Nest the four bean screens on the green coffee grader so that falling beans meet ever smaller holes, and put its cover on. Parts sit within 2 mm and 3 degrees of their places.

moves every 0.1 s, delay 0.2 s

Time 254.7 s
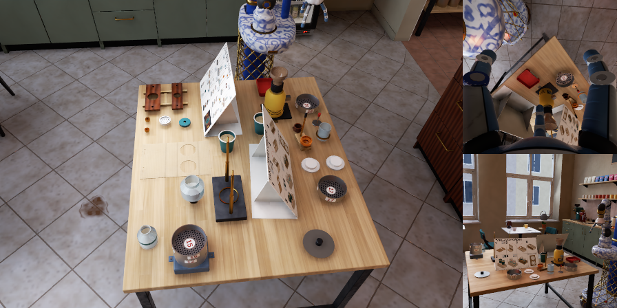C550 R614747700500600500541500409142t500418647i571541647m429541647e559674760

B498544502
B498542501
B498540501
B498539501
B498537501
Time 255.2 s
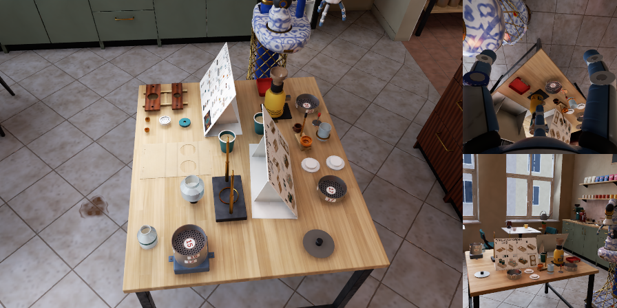C550 R637747703500600500542500409142t500418647i571541647m429541647e582674763

B498535501
B498533501
B498531501
B498528501
B499526501
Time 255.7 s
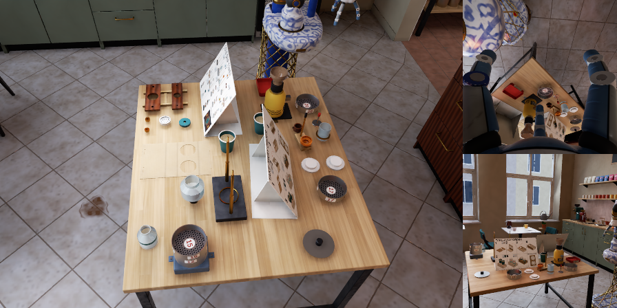C550 R655747706500600500542500409142t500418647i571541647m429541647e600674765

B499524501
B499522501
B499519500
B499517500
B499514500
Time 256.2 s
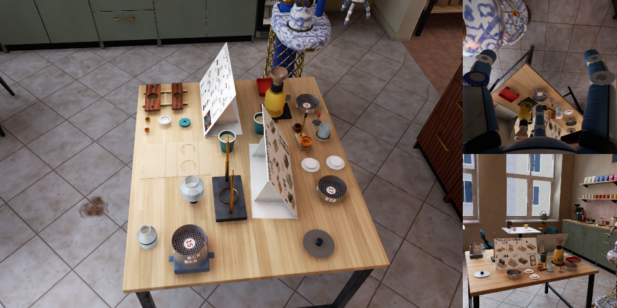C550 R668747708500600500542500409142t500418647i571541647m429541647e612674767

B500512501
B500509501
B500507500
hold
B500502499
